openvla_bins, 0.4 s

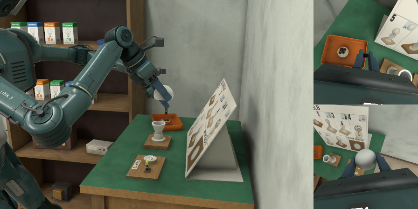R 19 -31 949, 58 70 41, 32 27 -91, 56. L 44 2 1481, 60 75 26, 7 28 -96, 16. Base. Camera 544, 0 -96 -28

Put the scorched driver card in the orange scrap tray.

128 128 128 128 128 128 107 134 165 163 128 117 124 0 128 128 128
